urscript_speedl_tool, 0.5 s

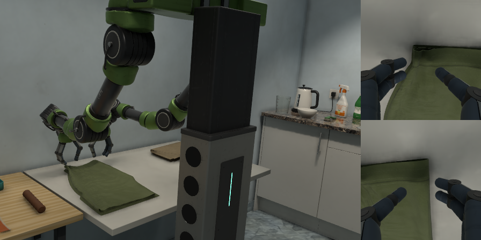R -360 535 1700, -5 100 -6, 69 8 72, 45, tips 0 -32 146, 12 30 146, -12 30 146. L -474 538 1592, 5 100 5, 69 -7 72, 46, tips 0 32 146, 12 -31 147, -12 -31 147. Base. Camera 605, 1 20 98, 100 -6 0

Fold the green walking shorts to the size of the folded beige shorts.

speedl(in_tool([0.028, 0.001, 0.070, -0.01, 0.00, 0.00]), a=5) # right
rq_move(163) # right
set_thumb([0.000, 0.000, 0.000]) # right
set_index([0.000, 0.000, 0.000]) # right
set_middle([0.000, 0.000, 0.000]) # right
speedl(in_tool([0.013, 0.000, 0.065, 0.00, 0.00, 0.00]), a=5) # left
rq_move(161) # left
set_thumb([0.000, 0.000, 0.000]) # left
set_index([0.000, 0.000, 0.000]) # left
set_middle([0.000, 0.000, 0.000]) # left
set_base([0.000, 0.000, 0.000])
